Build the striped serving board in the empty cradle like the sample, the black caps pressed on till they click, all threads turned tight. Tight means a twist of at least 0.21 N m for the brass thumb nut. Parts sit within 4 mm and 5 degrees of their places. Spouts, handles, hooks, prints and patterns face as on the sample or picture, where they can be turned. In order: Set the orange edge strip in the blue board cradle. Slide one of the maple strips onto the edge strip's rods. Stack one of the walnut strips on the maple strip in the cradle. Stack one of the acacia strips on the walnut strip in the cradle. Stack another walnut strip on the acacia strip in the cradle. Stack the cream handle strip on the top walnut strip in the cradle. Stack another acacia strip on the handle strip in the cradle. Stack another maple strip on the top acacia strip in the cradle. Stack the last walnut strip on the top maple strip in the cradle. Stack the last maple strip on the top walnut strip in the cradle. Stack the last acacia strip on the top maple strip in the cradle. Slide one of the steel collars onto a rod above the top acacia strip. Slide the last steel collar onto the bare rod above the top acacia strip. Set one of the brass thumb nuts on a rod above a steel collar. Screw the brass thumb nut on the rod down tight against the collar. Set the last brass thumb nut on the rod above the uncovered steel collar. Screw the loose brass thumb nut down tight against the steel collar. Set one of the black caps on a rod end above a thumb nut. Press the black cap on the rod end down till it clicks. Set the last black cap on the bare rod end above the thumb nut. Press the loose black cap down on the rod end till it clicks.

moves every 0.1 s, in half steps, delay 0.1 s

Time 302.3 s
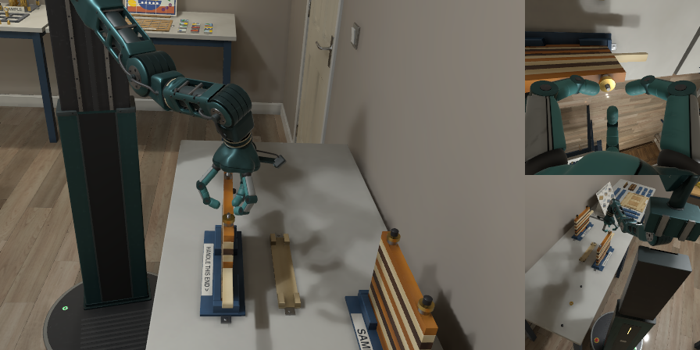C530 R489652475491596474462472412042t500471636i525515636m475515636e441596522

R519500494486454505500
R521508494485448508500
R520510498485444512500
R518512502485444514500
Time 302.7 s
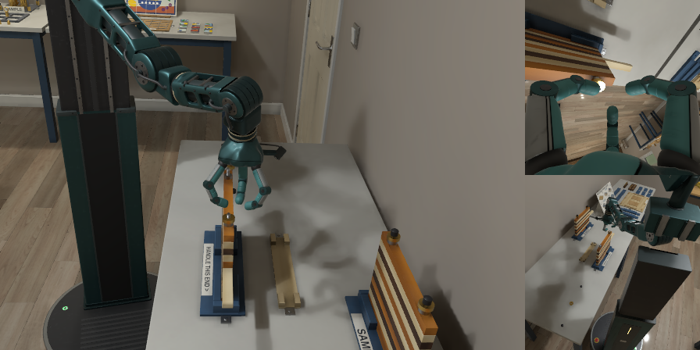C530 R493651473498593463494463407042t500471636i525515636m475515636e445594523

R517512506486446516500
R515512507486448518500
R513512509488448519500
R511512511488446521500
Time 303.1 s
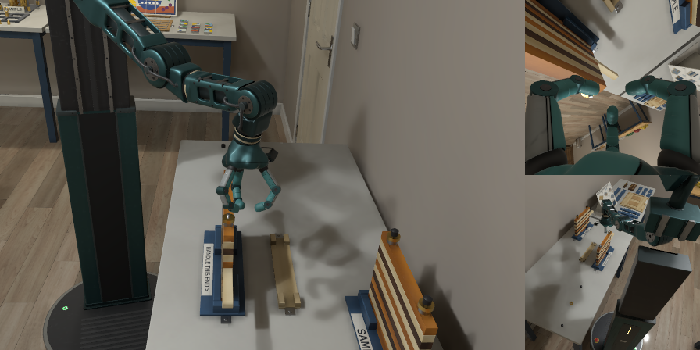C530 R497653474505588454536455418042t500471636i525515636m475515636e449593527

R509512513488448523500
R508510515489450525500
R506508516489450527500
R506508518489450527500
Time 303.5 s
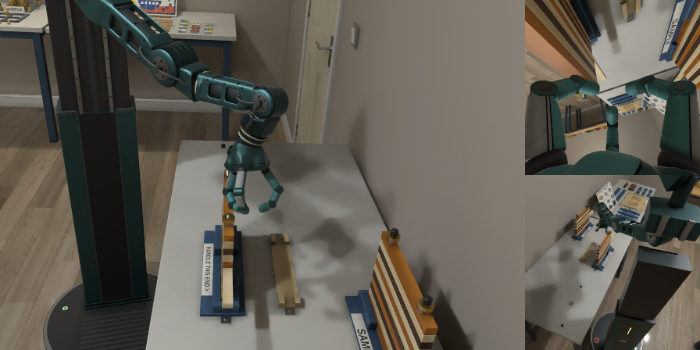C530 R499656476509586449572459444042t500471636i525515636m475515636e452594533

R506508519491450529500
R504506522493450529500
R500502524495450531500
R498500524495450531500
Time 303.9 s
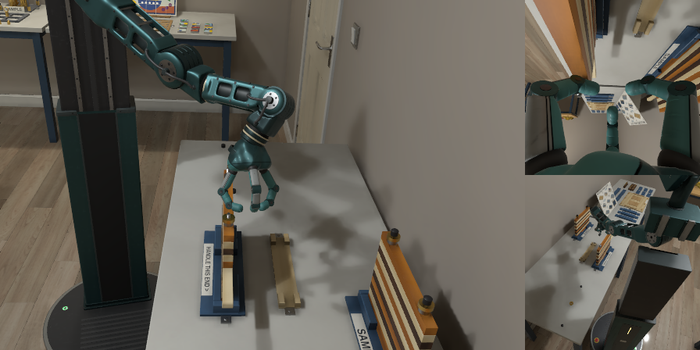C530 R501657480511584448595475480042t500471636i525515636m475515636e454598539

R497498526497450530500
R495496529501452532500
R493492531503452532500
R492490535505452532500
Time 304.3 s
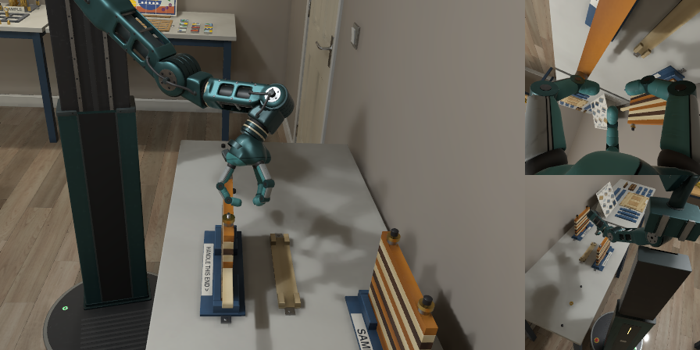C530 R500657486510586451598498517042t500471636i525515636m475515636e452605546

R488490537509452531500
R486486540511452531500
R482484542513452531500
R479484548517452528500
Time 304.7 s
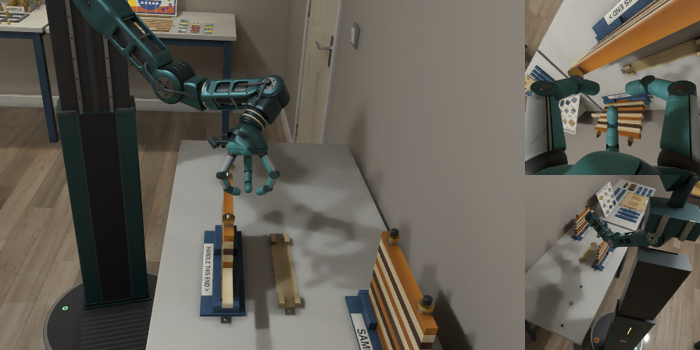C530 R498654494506591460583518552042t500471636i525515636m475515636e448612551

R475484553519452526500
R472484557519450524500
R465486568520448520500
R458488579520448516500
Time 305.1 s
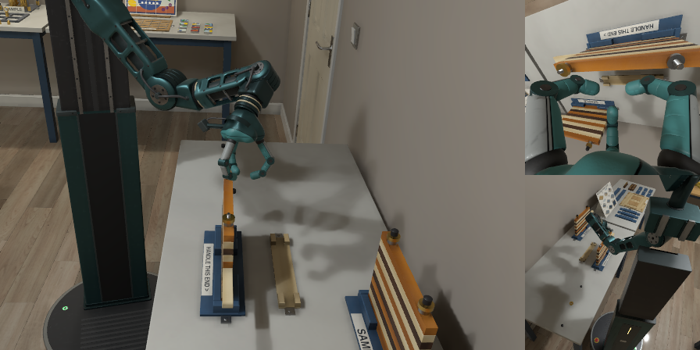C530 R492651506500596473554523581042t500471636i525515636m475515636e443619557

R451498591517446512500
R446512602513448507500
R446530604510454501500
R450548600510458499500
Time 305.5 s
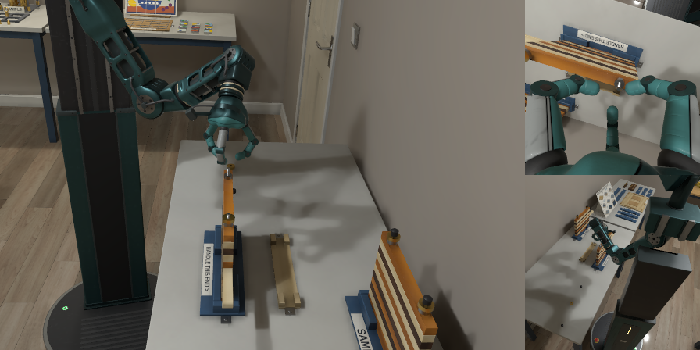C530 R482651527500599485515515598042t500471636i525515636m475515636e430630566

R459568589508464501500
R470584577508470503500
R478592565511474505500
R485590554511476505500
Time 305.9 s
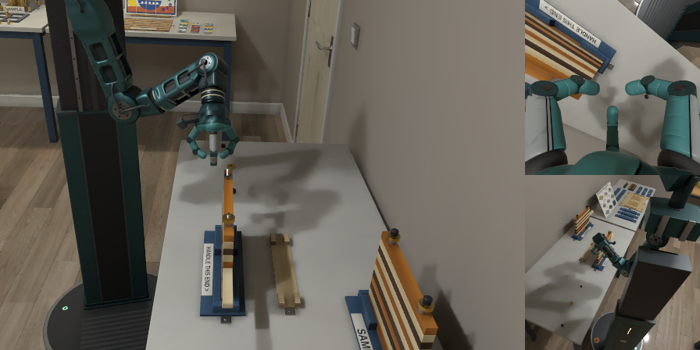C530 R473665547502600491487509599042t500471636i525515636m475515636e411638574

R492576541508482503500
R495562533506486501500
R496544522506490501500
R497528514504492500500
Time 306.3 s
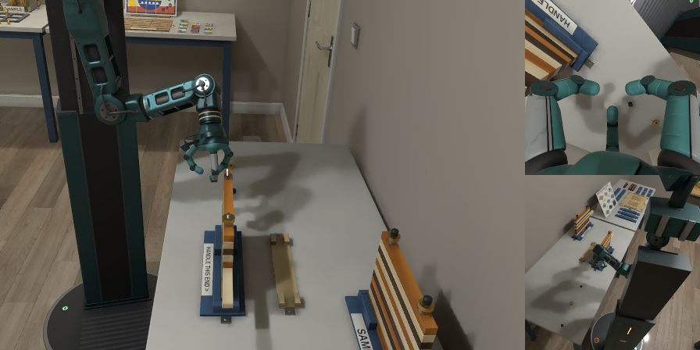C530 R471683558500600498471502596042t500471636i525515636m475515636e401640575

R499512506
hold
hold
hold
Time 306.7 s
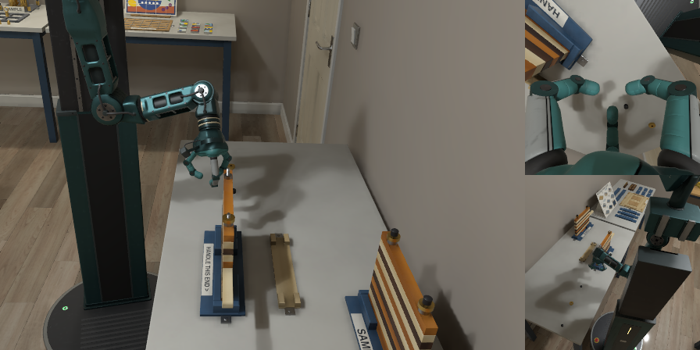C530 R471686559500600499469501595042t500471636i525515636m475515636e400640575

B498500504
B492500515
B483500530
B474499545
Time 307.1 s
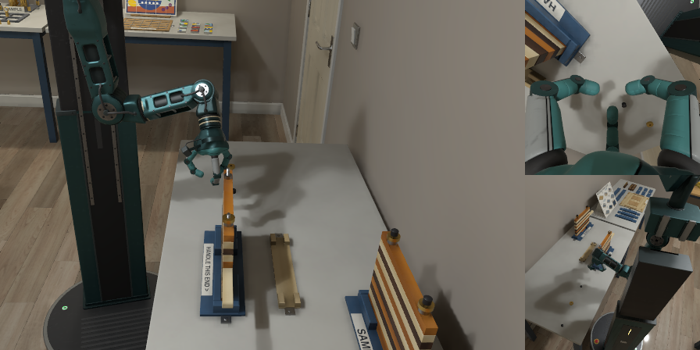C530 R471686563500600500466500594042t500471636i525515636m475515636e400640577

R499498510 B468498556
B464498563
B462498565
B462498566
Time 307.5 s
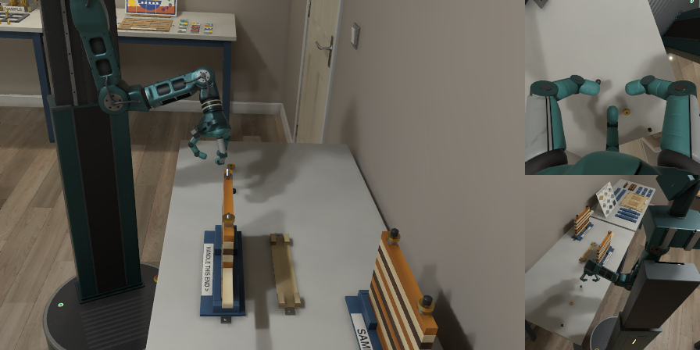C530 R469686599500600499447501585042t500471636i525515636m475515636e397640598

B464498564
B469498556
B475499544
B483499529
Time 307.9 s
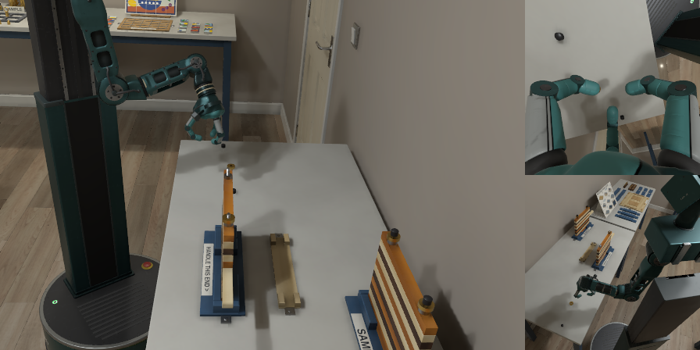C530 R463686625501600499434501576042t500471636i525515636m475515636e392640610

B492500515
R503502492
hold
hold
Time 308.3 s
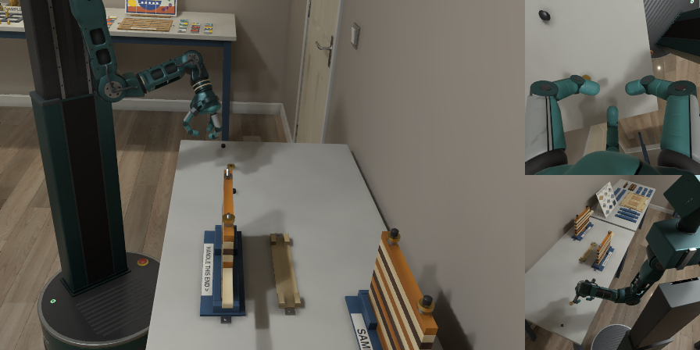C530 R461686630501600499432501573042t500471636i525515636m475515636e390640615

hold
hold
R507504505500492500500 B500500500
R519510504500484500500
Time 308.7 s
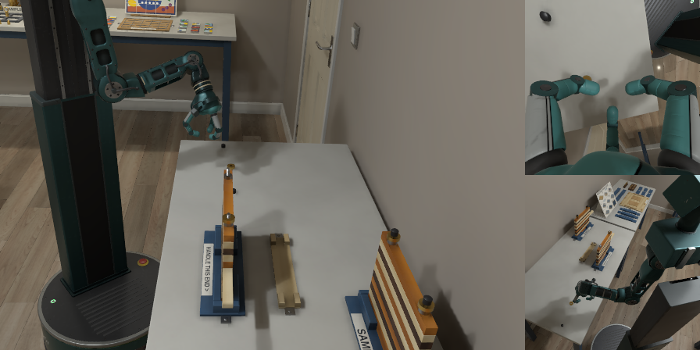C530 R461686630501600499431501572042t500471636i525515636m475515636e390640615

R535518505500474500500
R545526509500462500500
R554532515500454500500
R558534516500452500500
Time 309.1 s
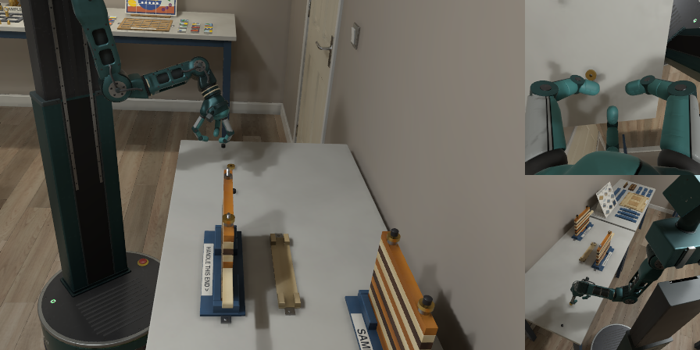C530 R469691632500600499416500554042t500471636i525515636m475515636e393640616

R554536515502454500500
R545538511502460500500
R531544507502472498500
R519548504500484498500
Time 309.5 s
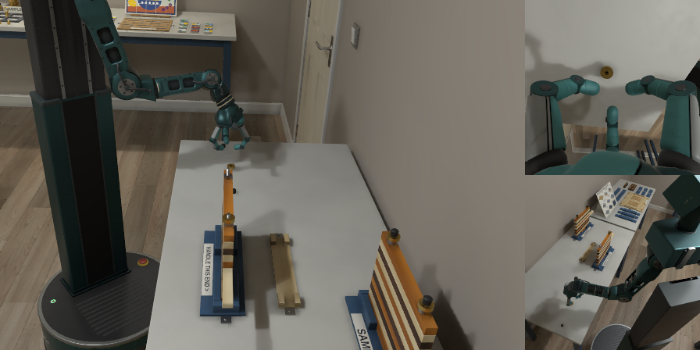C530 R480699635499600500403499525042t500471636i525515636m475515636e400638617

R508540501500492498500
R502526502
R498514500
hold
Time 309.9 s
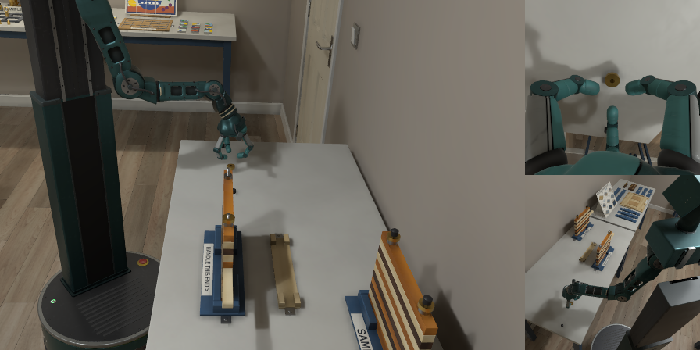C530 R482707635500600500402500519042t500471636i525515636m475515636e403637618

hold
hold
R500520498
R502538498
R502540498
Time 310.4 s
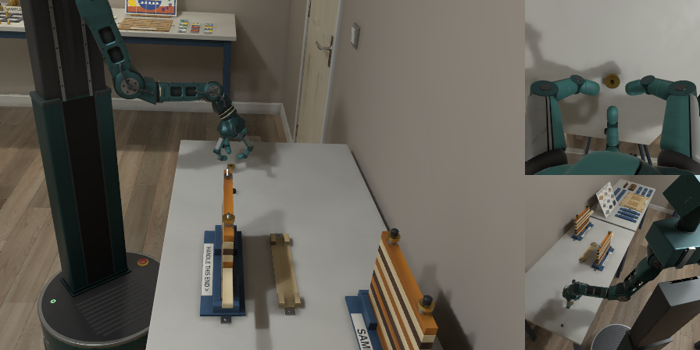C530 R482710635500600500402500520042t500471636i525515636m475515636e404637618

R500538498
R500532500
R500522500
R500510500
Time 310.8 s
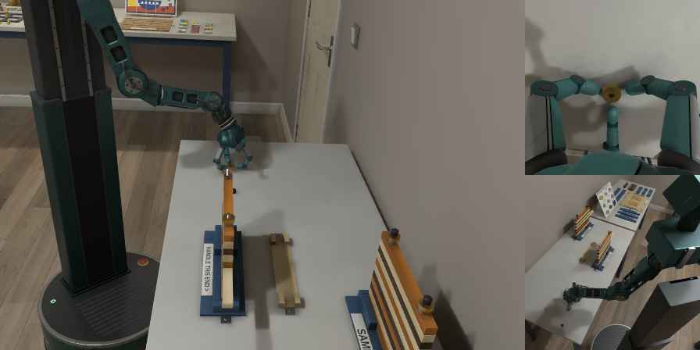C530 R482717635500600500402500520042t500471636i525515636m475515636e406636619

hold
Rt500500501i500500501m500500501
hold
Rt500503501i498499501m502499501
Rt500505500i496498500m504498500
hold
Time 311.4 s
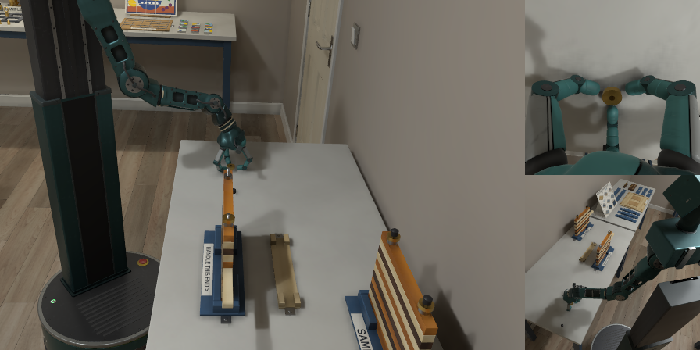C530 R482718635501600500402501520040t500472637i525514636m475514636e406636619

Rt500504500i496498500m504498500
Ri496498500m504498500
Rt500502500i496498500
R498502500500500502500t500503500i496498500m504498500
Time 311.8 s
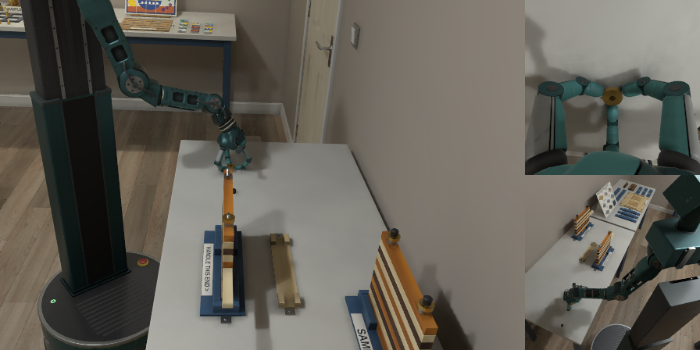C530 R482718635501600500402501520030t500477636i520512636m480512636e406636619

Rt500503500i496498500m504498500
Rt500503500i496498500
Rt500499500i499500500m501500500
Rt500501499i497498498m503498498
Rt500503497i494497496m506497496
R500500498t500505497
R500486500t500504498
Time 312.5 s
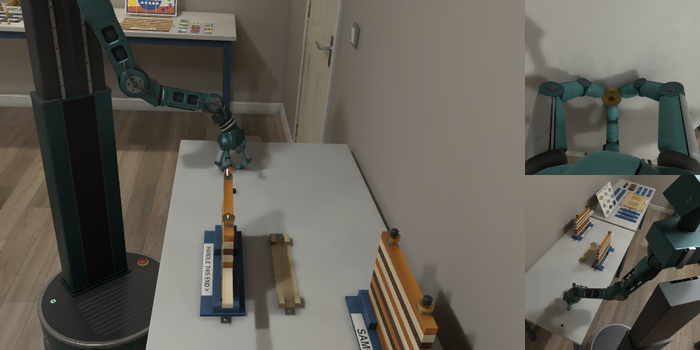C530 R482718635500600500402500520023t500479635i517510636m484509636e406636619

R502470498
R505454491500502500500
R512446479500504500500
R526446459500508500500
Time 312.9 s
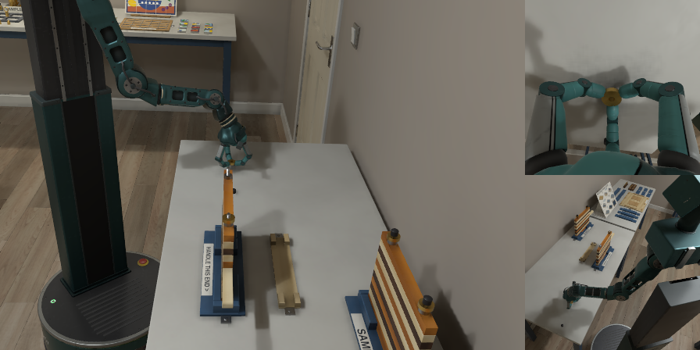C530 R483711633500600500402500521022t500480635i517510636m484509635e404637618

R538450442500512500500
R542458439500514500500
R537468446500512500500
R526478459498508500500
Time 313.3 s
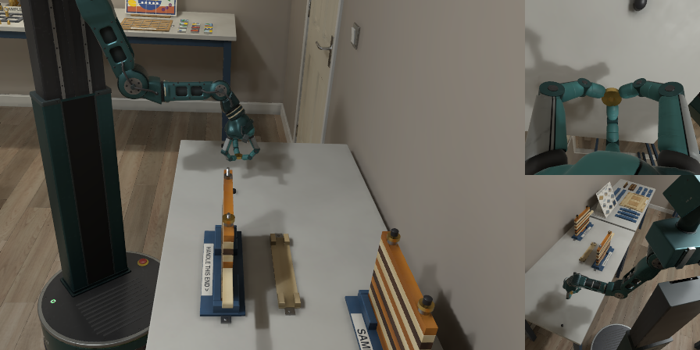C530 R489702623500600500404500528022t500480635i517510636m484509635e408636615

R515484474498506500500
R507492487
hold
hold
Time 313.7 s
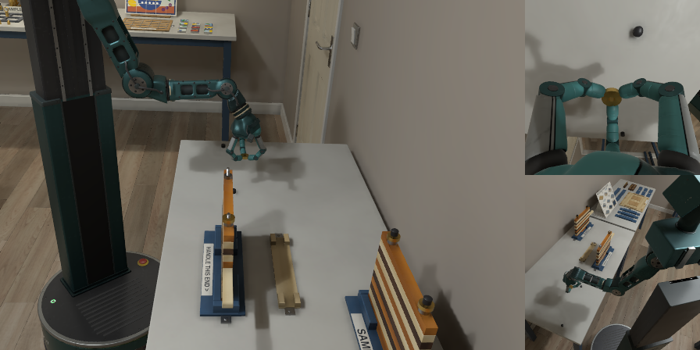C530 R494698616500600500406500533022t500480635i517510636m484509635e412635614

hold
B499500495
B496500481
B492500463
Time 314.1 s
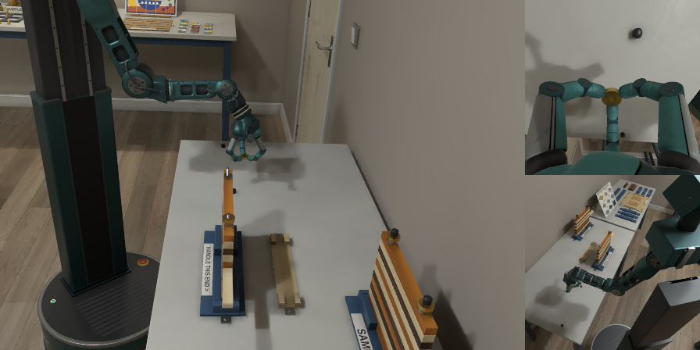C530 R493698615500600499406500534022t500480635i517510636m484509635e411635614

B490500451
R496498498 B490500450
R498498498 B492500461
B496500479
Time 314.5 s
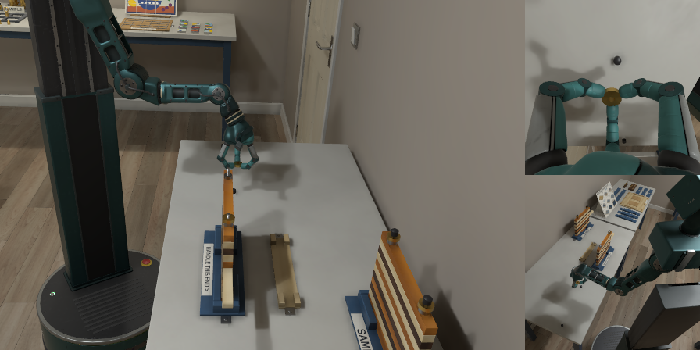C530 R487698600500600500412500547022t500480635i517510636m484509635e406635611

R504500502
hold
hold
hold
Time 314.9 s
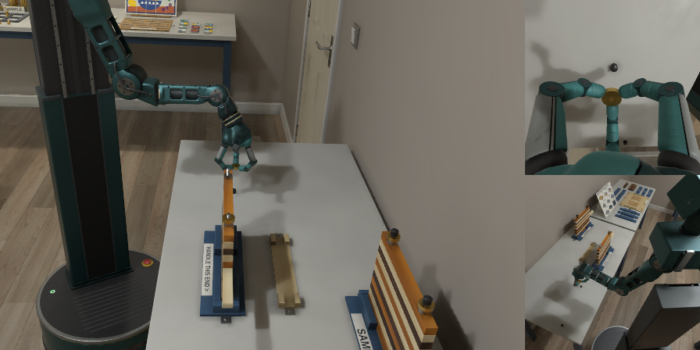C530 R487698599500600500412500548022t500480635i517510636m484509635e406635611

hold
hold
hold
hold
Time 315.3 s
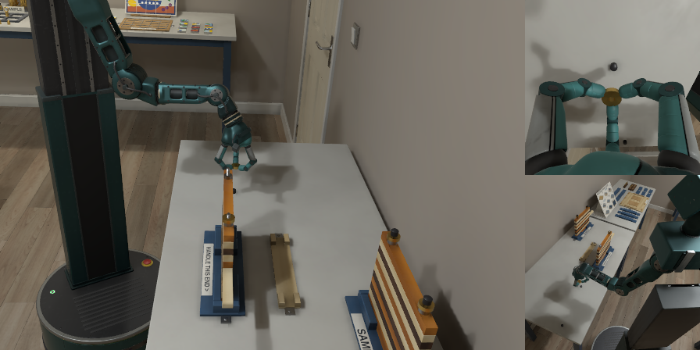C530 R487698599500600499412500548022t500480635i517510636m484509635e406635611

R501490486500502500500
R499476470500504500500
R499458450500508500500
R497444432500512500500
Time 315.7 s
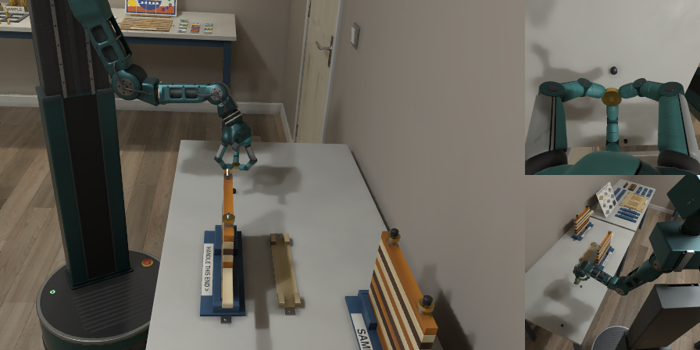C530 R487693593500600499414500551022t500480635i517510636m484509635e406635609

R498432418500514500500i495496497m505496497
R499426408500514500500
R500422401500514500500
R498422402500516502500
